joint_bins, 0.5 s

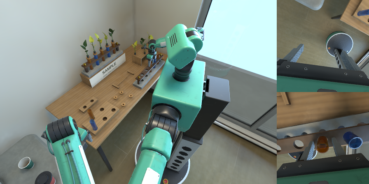R joints 82 103 -101 117 -97 72 -152, 350 -574 975, 1 0 -100, -22 -97 0, 52. L joints 5 91 20 128 107 -108 41, 365 432 1222, 0 0 -100, 0 -100 0, 110. Torso joints 732. Base. Camera 66 548 1852, 23 -62 -75, -94 -35 0

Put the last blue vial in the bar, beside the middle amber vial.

133 133 148 135 138 151 128 121 128 128 128 128 128 128 128 255 128 128 128 128
